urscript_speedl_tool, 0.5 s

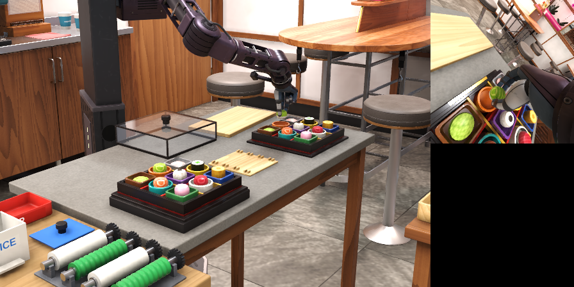R 213 520 1862, 0 100 0, 40 0 92, 26, tips 13 20 105, 19 59 105, 6 58 105, -9 34 52, -18 33 47. Base. Camera 607, 0 32 95, 100 1 0

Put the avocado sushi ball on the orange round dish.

speedl(in_tool([0.002, -0.002, 0.047, 0.00, 0.00, 0.00]), a=5)
rq_move(219)
set_thumb([0.000, 0.000, 0.000])
set_index([0.000, 0.000, 0.000])
set_middle([0.000, 0.000, 0.000])
set_ring([0.000, 0.000, 0.000])
set_little([0.000, 0.000, 0.000])
set_base([0.000, 0.000, 0.000])
